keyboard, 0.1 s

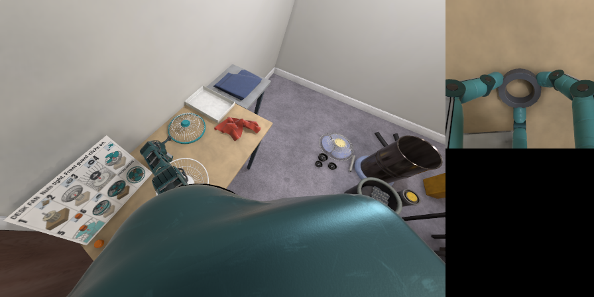R -347 844 403, 0 100 0, 37 0 -93, 49, tips 0 -33 152, 28 16 152, -29 17 152. Base. Camera 860, 0 87 49, 100 0 0

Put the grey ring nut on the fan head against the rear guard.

> r5 x15
